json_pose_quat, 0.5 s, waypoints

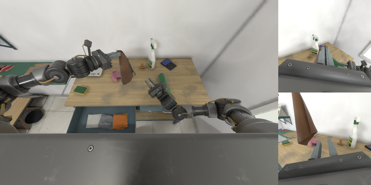R 529 -66 1051, 83 55 -2, 55 -82 18, 22. L 568 117 1241, 67 -73 -15, -74 -67 0, 2. Base. Head 0 59. Camera 118 0 1571, 52 0 -86, 0 -100 0
{"right": {"position": [0.529, -0.066, 1.051], "rotation": [0.141, -0.662, -0.265, -0.687], "gripper": 0.022}, "left": {"position": [0.568, 0.117, 1.241], "rotation": [0.263, 0.692, -0.306, 0.598], "gripper": 0.002}, "base": [0.000, 0.000, 0.000], "head": [-0.001, 1.028]}

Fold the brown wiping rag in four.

{"right": {"position": [0.548, -0.026, 1.057], "rotation": [-0.001, -0.680, -0.161, -0.716]}, "left": {"position": [0.587, 0.095, 1.239], "rotation": [0.177, 0.726, -0.208, 0.631], "gripper": 0.000}}
